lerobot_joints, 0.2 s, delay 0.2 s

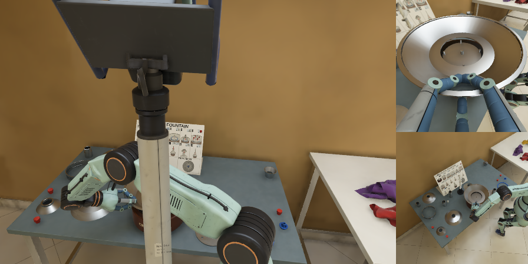R joints -55 65 68 -54 89 -94, 417 322 155, 37 -78 -50, -89 -15 -43, 0, tips 0 -6 145, 4 3 145, -11 6 147. Torso joints 269. Base. Camera -399 199 913, 87 -16 -47, -16 -99 4
{"j1.pos": -54.8, "j2.pos": 64.9, "j3.pos": 67.9, "j4.pos": -54.4, "j5.pos": 89.3, "j6.pos": -93.5, "grip.pos": 0, "thumb_x.pos": 0.0, "thumb_y.pos": -5.9, "thumb_z.pos": 145.3, "index_x.pos": 4.4, "index_y.pos": 2.6, "index_z.pos": 145.2, "middle_x.pos": -10.5, "middle_y.pos": 6.5, "middle_z.pos": 146.8, "t1.pos": 268.8, "forward.pos": 0.0, "left.pos": 0.0, "turn_left.pos": 0.0}

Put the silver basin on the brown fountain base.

{"j1.pos": -55.0, "j2.pos": 66.5, "j3.pos": 66.6, "j4.pos": -55.1, "j5.pos": 90.5, "j6.pos": -93.2, "grip.pos": 22, "thumb_x.pos": 0.0, "thumb_y.pos": 17.2, "thumb_z.pos": 128.9, "index_x.pos": -23.8, "index_y.pos": -13.8, "index_z.pos": 119.4, "middle_x.pos": 22.3, "middle_y.pos": -12.6, "middle_z.pos": 119.5, "t1.pos": 268.9, "forward.pos": 0.0, "left.pos": 0.0, "turn_left.pos": 0.0}
